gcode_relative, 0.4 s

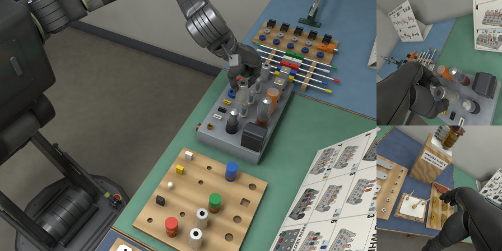R 444 -353 248, 0 0 -100, 98 -19 0, 96, tips 15 -12 123, 21 106 124, 4 106 125, -13 107 122, -28 104 102. L 537 363 189, 0 -1 -100, -57 -82 1, 12, tips 16 -27 124, 16 -63 125, 6 -45 63, -10 -43 56, -22 -42 51. Base. Camera 773 -259 807, -35 54 -77, 84 54 -1

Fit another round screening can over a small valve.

T1 G91 G1 X-0.4 Y0.6 Z0.3
T2 G91 G1 X-3.7 Y73.5 Z-0.9 A0.0 B0.0 C0.0 S0.0
